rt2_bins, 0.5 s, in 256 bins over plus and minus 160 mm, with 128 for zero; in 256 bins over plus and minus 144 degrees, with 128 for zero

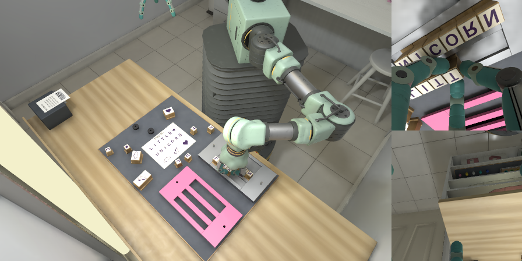R 423 -158 236, 0 0 -100, 0 100 0, 142, tips 0 -82 147, 71 41 147, -71 41 147. L 220 580 56, 1 -2 -100, -62 78 -2, 15, tips 0 13 146, 16 -9 147, -14 -7 147. Base. Camera 383 967 882, -6 -57 -82, -99 13 -1

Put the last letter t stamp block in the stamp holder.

0 128 128 128 128 128 128 0 128 128 128 128 128 128 128 128 128 128 128 128 128 128 128 255 128 128 128 128 128 128 128 128 128 128 128 128
